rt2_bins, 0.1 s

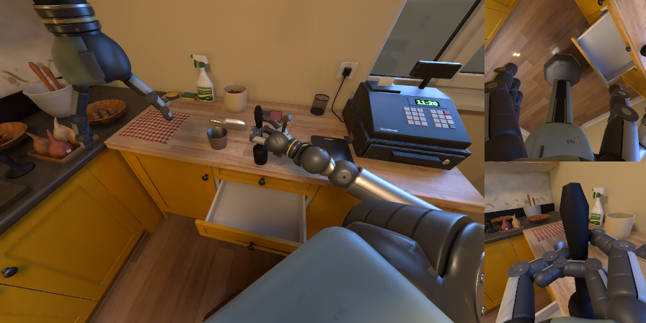R 526 -341 1099, 97 24 0, 24 -97 -1, 0, tips 0 -1 131, 23 24 145, 0 -22 94, -23 23 145. L 485 -6 1252, 0 0 -100, 0 -100 0, 126, tips 0 76 145, 23 -74 147, 0 -74 147, -23 -74 147. Camera 122 -45 1439, 59 -37 -71, -53 -85 0

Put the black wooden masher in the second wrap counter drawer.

0 127 134 130 130 130 140 255 128 128 128 128 128 128 128 128 128 128 128 128 128 128 128 128 128 128 0 128 128 128 128 128 128 128 128 128 128 128 128
